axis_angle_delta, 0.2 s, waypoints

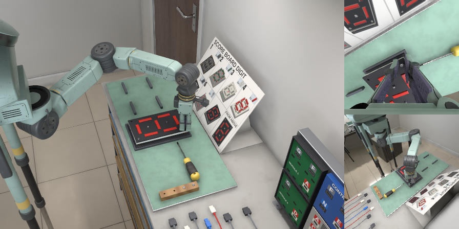R 764 -76 67, 0 0 -100, -47 -88 0, 15. Base. Camera 333 -1082 1115, 26 69 -67, 94 -34 0

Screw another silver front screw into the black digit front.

position: 0.1 0.2 0.0; rotation: 0.00 0.00 1.00 30.0
base: 0.0 0.0 0.0
